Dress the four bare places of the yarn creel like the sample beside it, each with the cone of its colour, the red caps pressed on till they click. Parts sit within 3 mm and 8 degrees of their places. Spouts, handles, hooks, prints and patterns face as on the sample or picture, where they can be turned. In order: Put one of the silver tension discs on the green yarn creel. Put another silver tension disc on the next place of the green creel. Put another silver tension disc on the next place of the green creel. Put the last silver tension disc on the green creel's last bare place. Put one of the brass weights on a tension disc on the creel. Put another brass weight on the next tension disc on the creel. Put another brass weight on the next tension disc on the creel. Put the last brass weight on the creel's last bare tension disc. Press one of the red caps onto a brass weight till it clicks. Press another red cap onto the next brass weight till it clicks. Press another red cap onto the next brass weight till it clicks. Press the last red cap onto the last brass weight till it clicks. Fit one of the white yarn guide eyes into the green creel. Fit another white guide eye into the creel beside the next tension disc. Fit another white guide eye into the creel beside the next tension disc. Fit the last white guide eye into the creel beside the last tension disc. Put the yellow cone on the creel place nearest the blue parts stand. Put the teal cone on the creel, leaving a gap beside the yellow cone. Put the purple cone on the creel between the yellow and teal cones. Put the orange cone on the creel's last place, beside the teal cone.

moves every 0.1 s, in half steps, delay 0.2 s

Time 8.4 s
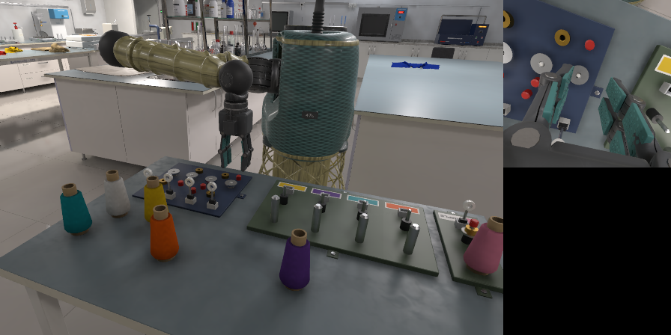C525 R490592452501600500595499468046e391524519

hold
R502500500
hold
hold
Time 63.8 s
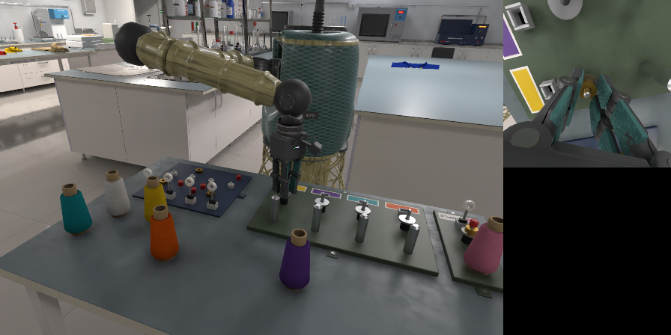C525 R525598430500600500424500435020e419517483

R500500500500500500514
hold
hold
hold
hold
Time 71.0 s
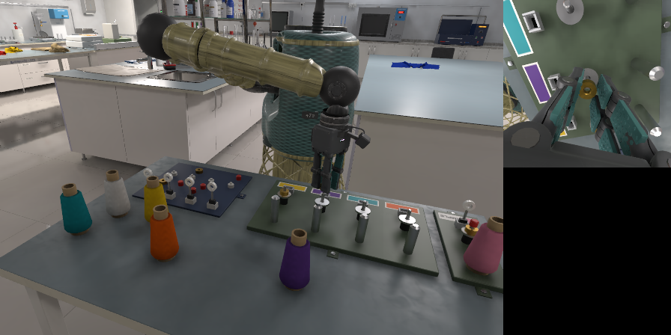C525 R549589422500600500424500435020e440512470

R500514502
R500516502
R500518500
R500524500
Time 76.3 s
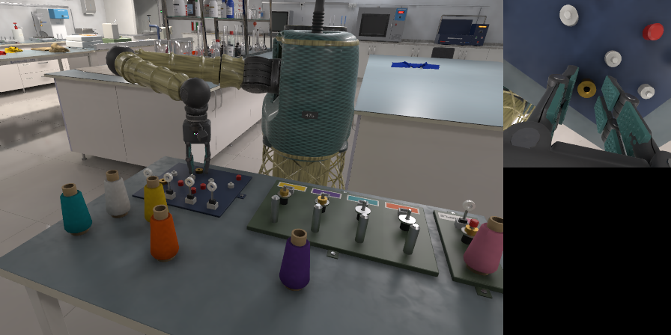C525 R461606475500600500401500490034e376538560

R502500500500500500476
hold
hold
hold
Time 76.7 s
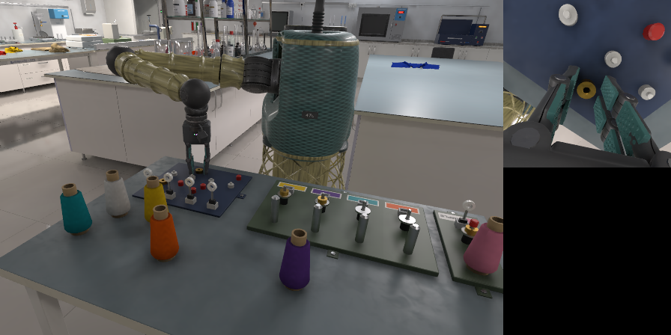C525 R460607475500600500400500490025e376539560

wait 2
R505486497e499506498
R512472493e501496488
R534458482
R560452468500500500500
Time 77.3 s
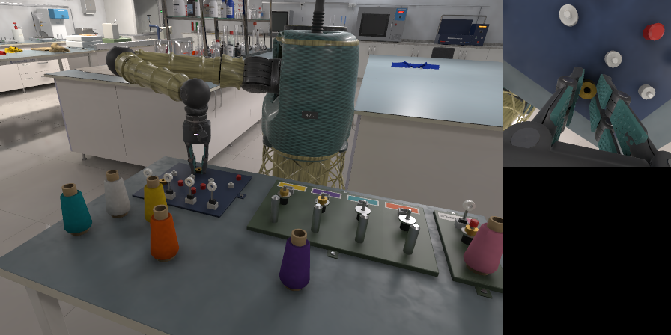C525 R461606475500600500401500490020e376539560

R579456456
R591466451
R596476448
R596482446e550456387
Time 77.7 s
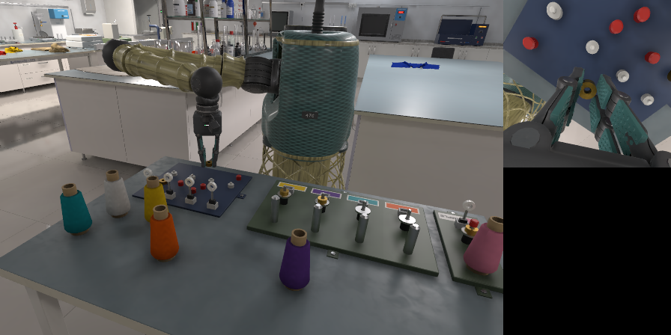C525 R472597469499600500400499490020e380530546

R596484446e555464390
R596486446e560468394
R596486446
R596488446
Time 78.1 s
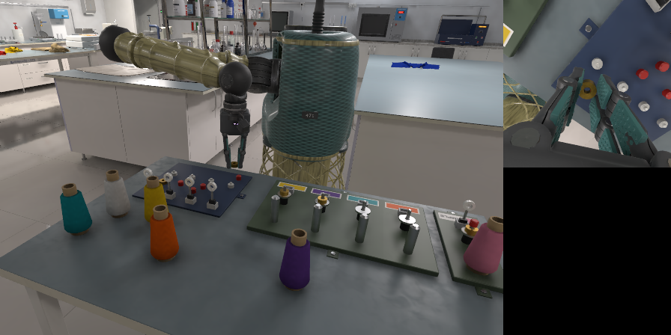C525 R492592458499600500400499490020e391520520

R596488446
R596488446
R596486446e579482419
R596486446e580488423
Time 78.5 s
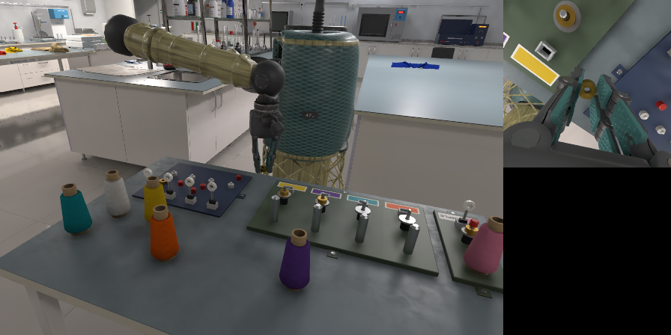C525 R513590446499600501401499490020e407512499

R594486446e582490428
R594486446
R596488446
R596488446
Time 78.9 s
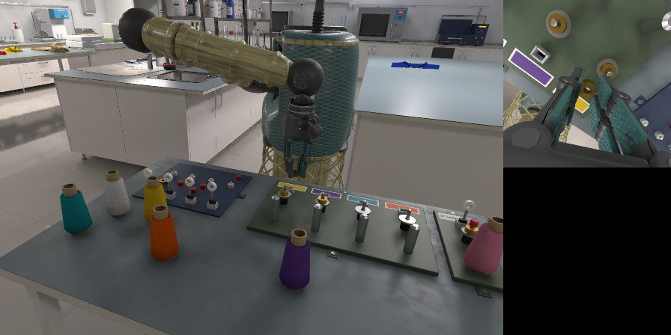C525 R534587435499600501401500490020e425508482

R595490444
R593494445e590504449
R587504450e584512454
R577518456e574516461
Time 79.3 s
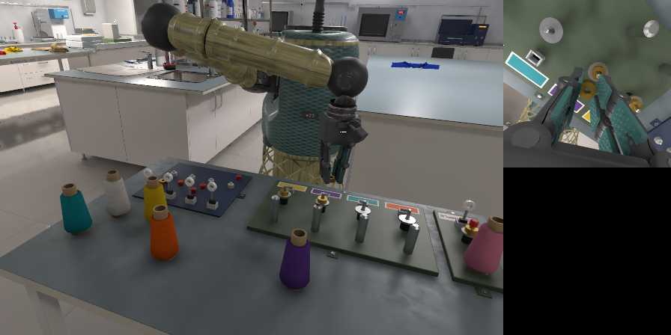C525 R555585423500600501401500490020e446506469

R551524470
R523524483
R503516495
hold
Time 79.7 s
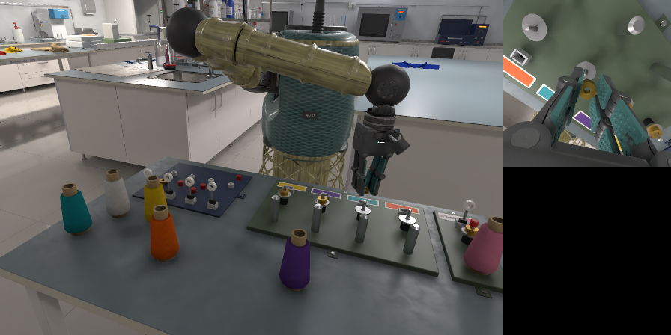C525 R572587415499600501401500490020e462509460

hold
hold
R500504500
R500510500
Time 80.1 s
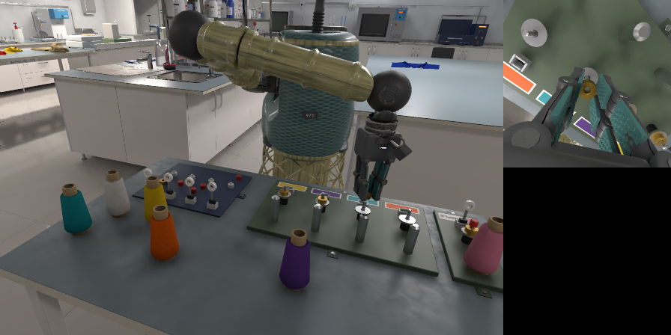C525 R572589414500600500401500490020e462510459

R500514500
R500514498
R500516500
R500518500
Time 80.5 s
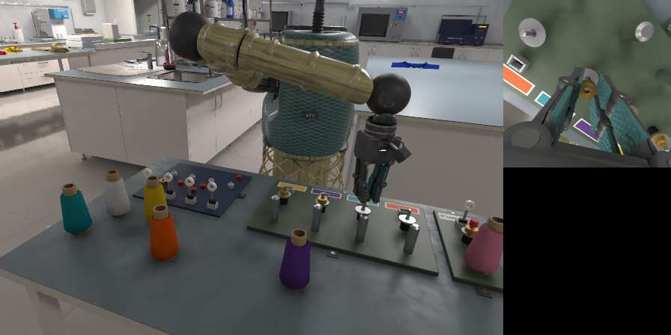C525 R572591414500600500401500490020e463511459

R500522500
R500522500
R500518500
R500512500
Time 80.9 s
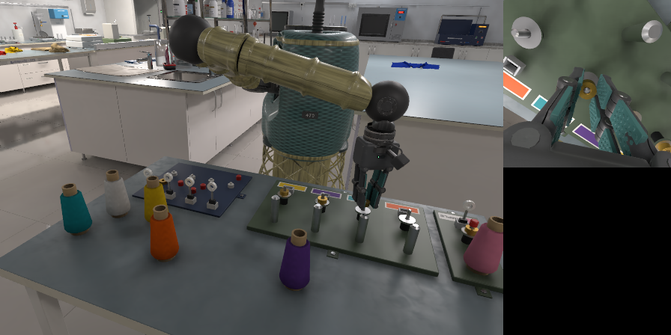C525 R572595414500600500401500490020e463512458

R500508500
hold
hold
R500500500500500500514
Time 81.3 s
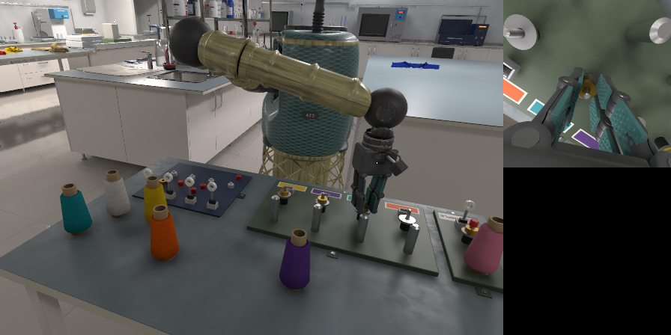C525 R572598414500600500401500490020e463514458

hold
hold
hold
hold
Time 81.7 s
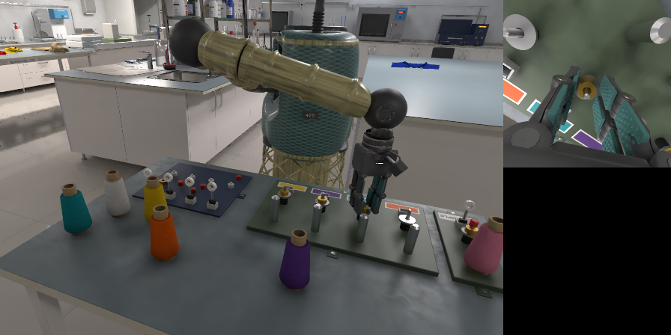C525 R572599414500600500401500490034e463514458

hold
R500486500
R500470502
R497444503
R491426504
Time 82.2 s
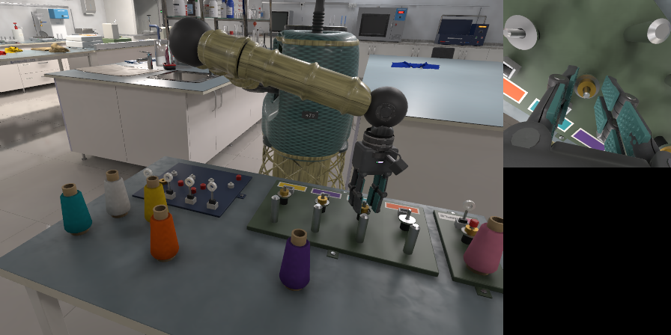C525 R572597414500600500401500490034e463513458

R468424510e467468525
R446440519e444478531
R419464525e426484541
R406486529e414494546
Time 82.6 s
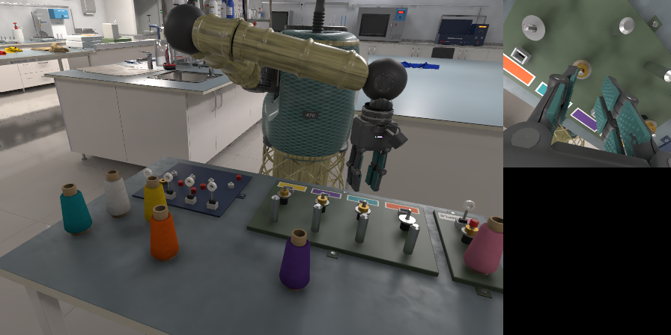C525 R567582415500600500400500490034e459507462

R399500532e409504549
R399506532e410508551
R399510532e411512556
R399510532e415514559
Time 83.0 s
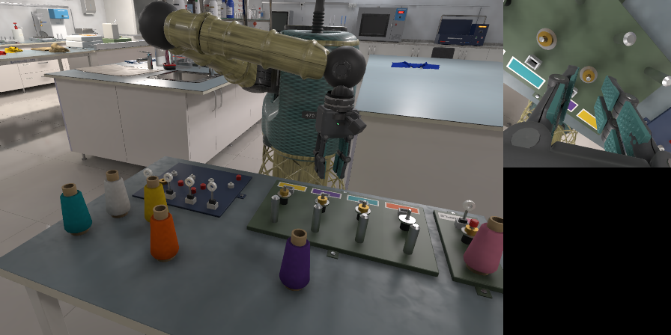C525 R547579422500600500401500490034e441505471

R399510532e418516562
R399508532e421516566
R401508530e424516569
R401508530e426520572
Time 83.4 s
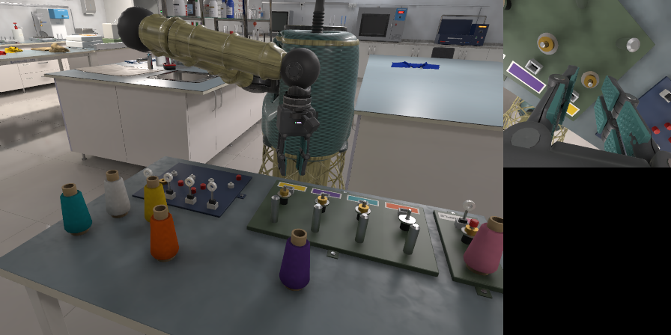C525 R525582428500600500401500490034e422508484

R401508532e429524575
R399508532e432524580
R399508532e436528581
R401510532
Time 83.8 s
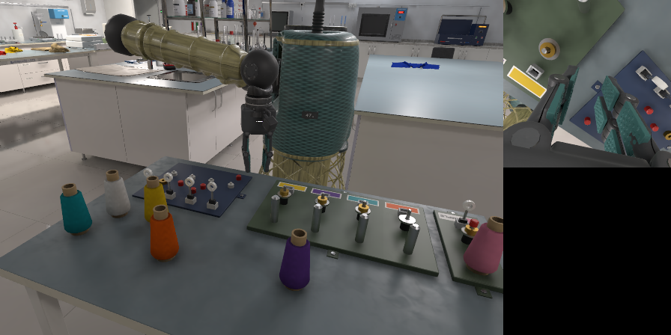C525 R503583435501600500401501490034e405513501

R401510532
R401508532
R401508532
R401508530
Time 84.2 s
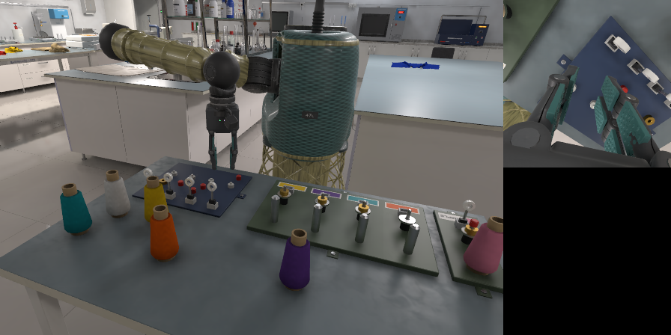C525 R481585442501600500401501490034e392519519

R401508530e461542587
R399510532
R401514532
R406518529
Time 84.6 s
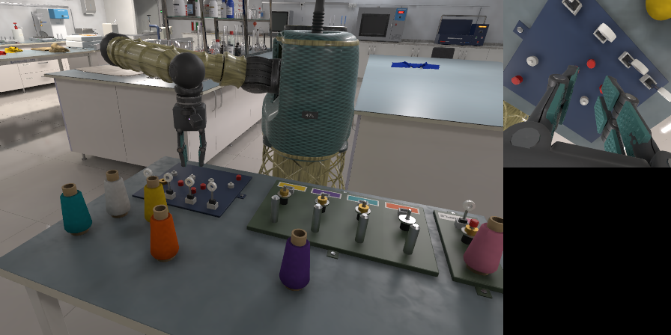C525 R459587448501600500401501490034e382527539

R421534525
R439546519
R466546510
R489532503
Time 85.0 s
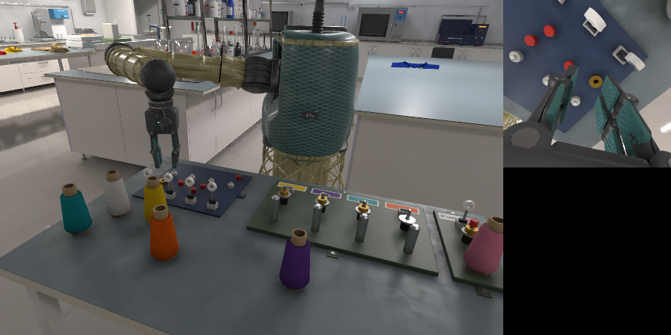C525 R440593454501600500401501490034e377535556

R500516500
hold
hold
hold
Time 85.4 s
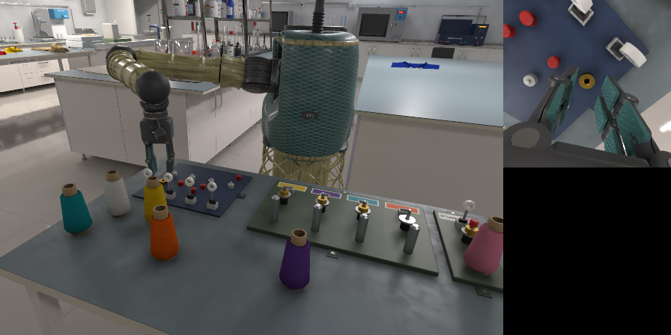C525 R437599455500600500401500490034e376538559

R502506499
R502516499
R500524500
R500526500
R502522500
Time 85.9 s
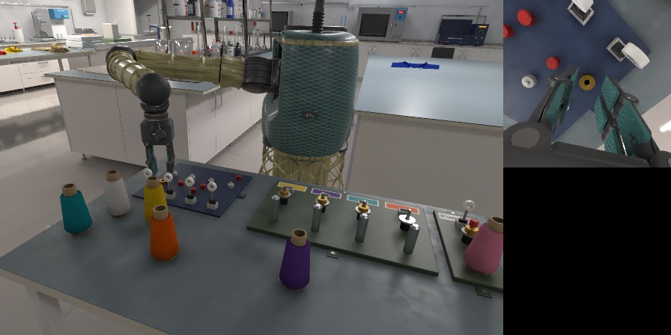C525 R437601455500600500400500490034e376538559

R502518500
R502510500
R502504500
hold
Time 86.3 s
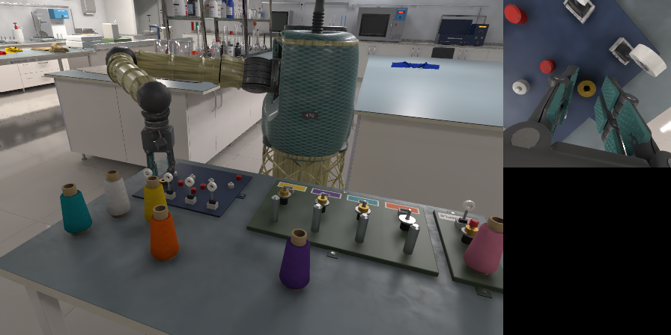C525 R437606455500600500400500490034e376539559

R500500500500500500476
hold
hold
hold
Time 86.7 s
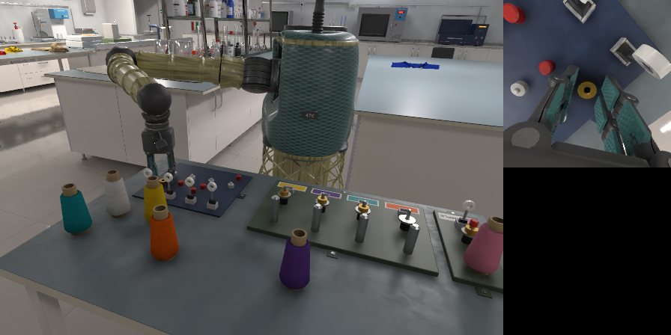C525 R437607455500600500401500490033e376539559

hold
hold
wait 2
R504484499
R511468497
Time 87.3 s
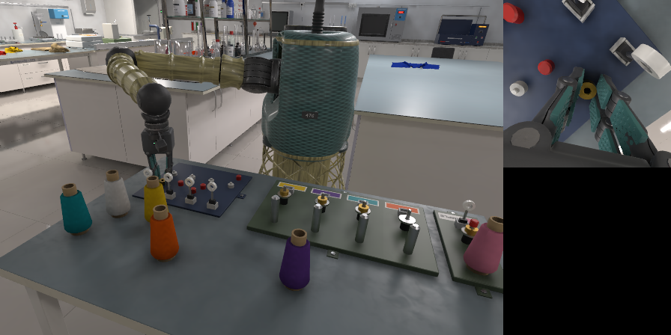C525 R437607455500600500400500490020e376539559

R534450490
R558438482e510472455
R581442473e515468434
R597456469e523460417
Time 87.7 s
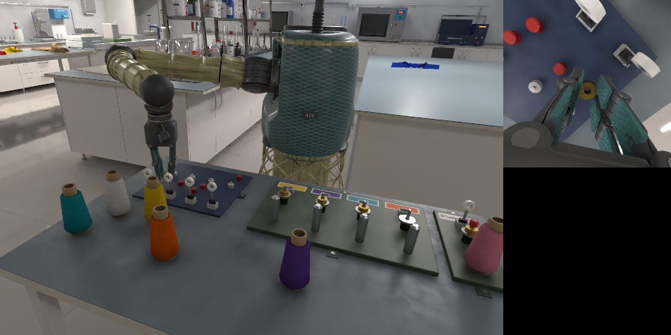C525 R442599454500600500400500490020e377537557

R604468467
R606476465
R608482466
R608488466
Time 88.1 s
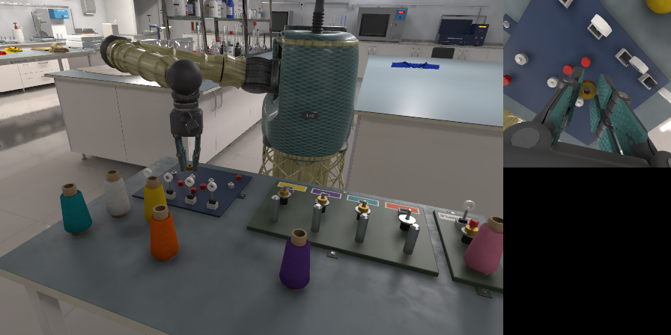C525 R462590447499600500400500490020e382529540

R608492466e549470407
R608494466e553476406
R608494466e559476408
R608496466
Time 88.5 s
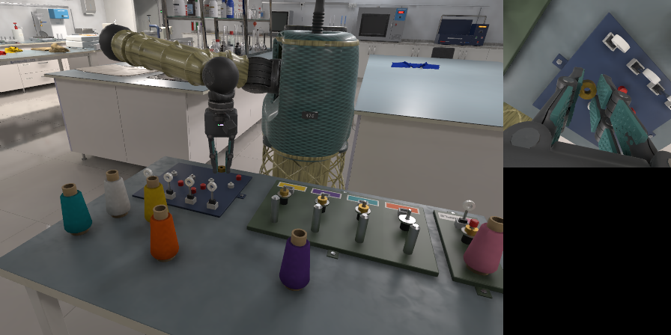C525 R485588440499600500400500490020e392520519

R608496466
R608496466
R608496466e576482420
R608496466e578490423
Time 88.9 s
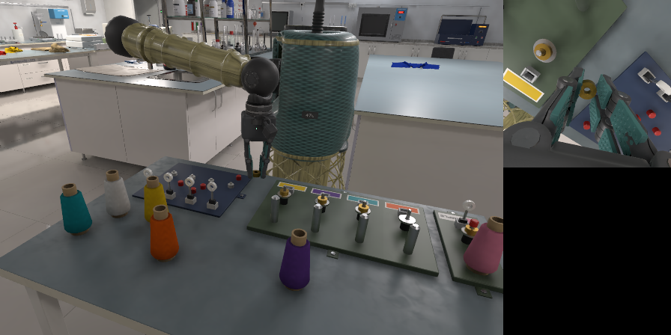C525 R509587433499600501401500490020e406514499

R606496465e583490426
R606496465e586488431
R608496466e589490436
R608496466498500500500e592494439
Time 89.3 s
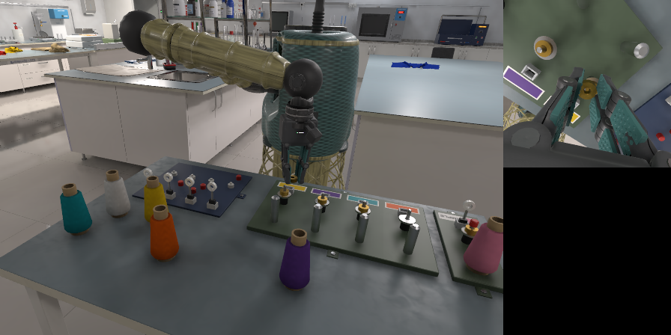C525 R532586425500600501401500490020e424510482

R608496466
R608496466
R608496466
R606496465
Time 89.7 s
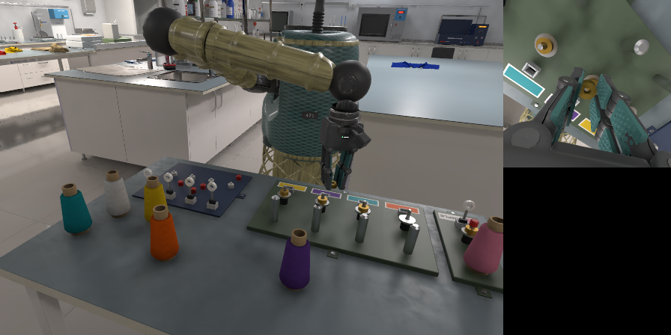C525 R555586418499600501400499490020e444508468

R606496465e599508459
R606498465
R600506466
R588512469
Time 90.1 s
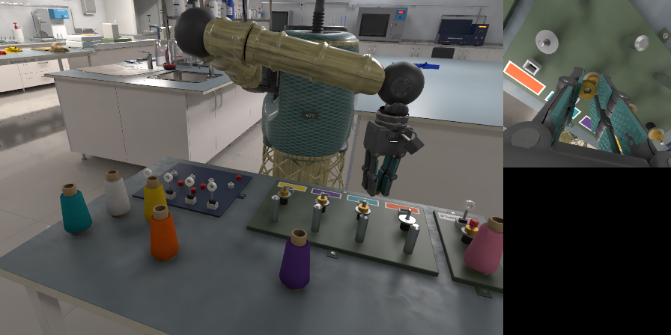C525 R579585411499600501400500490020e467508459

R559520480
R530522489
R508514494
R500504498
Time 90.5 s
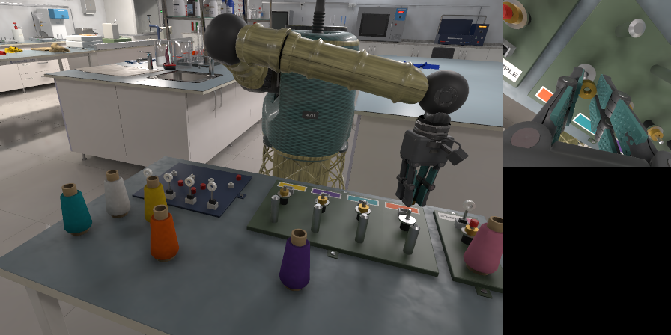C525 R595588406499600501400499490020e485511453

hold
hold
hold
hold
hold
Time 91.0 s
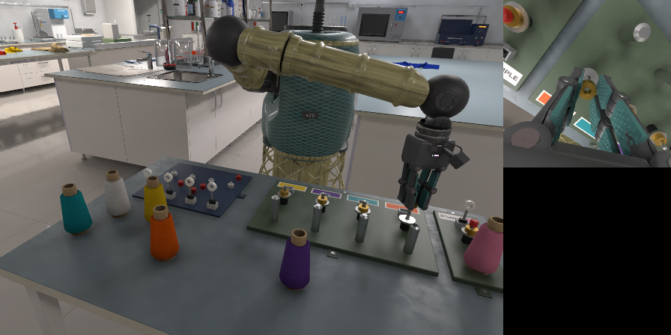C525 R596590405500600500400500490020e486512453

R498500500
hold
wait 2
R500504500
R500508500
